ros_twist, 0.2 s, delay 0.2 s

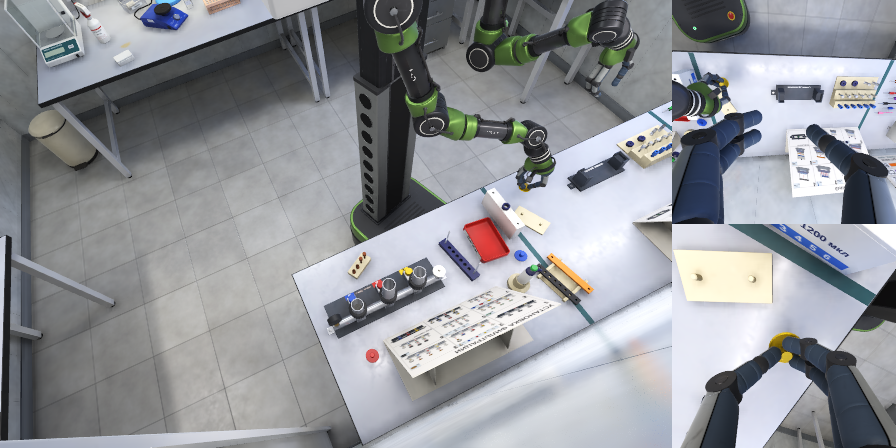R 444 132 72, 0 0 -100, -97 -24 0, 4, tips 0 -11 145, 12 7 146, -12 12 147. L 448 325 386, 19 5 -98, 34 93 12, 48, tips 0 33 145, 12 -32 147, -12 -32 146. Base. Camera 626 -796 1218, -42 25 -87, 66 74 -10

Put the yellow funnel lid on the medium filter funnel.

right_twist: {linear: {x: -0.008, y: -0.211, z: 0.098}, angular: {x: 0.02, y: 0.00, z: -0.59}}
right_gripper: {position: 0.000}
right_thumb: {thumb_x: 0.000, thumb_y: 0.000, thumb_z: 0.000}
right_index: {index_x: 0.000, index_y: 0.000, index_z: 0.000}
right_middle: {middle_x: 0.000, middle_y: -0.005, middle_z: -0.004}
left_twist: {linear: {x: -0.001, y: -0.002, z: 0.001}, angular: {x: 0.00, y: 0.00, z: 0.00}}
left_gripper: {position: 0.048}
left_thumb: {thumb_x: 0.000, thumb_y: 0.000, thumb_z: 0.000}
left_index: {index_x: 0.000, index_y: 0.000, index_z: 0.000}
left_middle: {middle_x: 0.000, middle_y: 0.000, middle_z: 0.000}
cmd_vel: {linear: {x: 0.000, y: 0.000}, angular: {z: 0.00}}
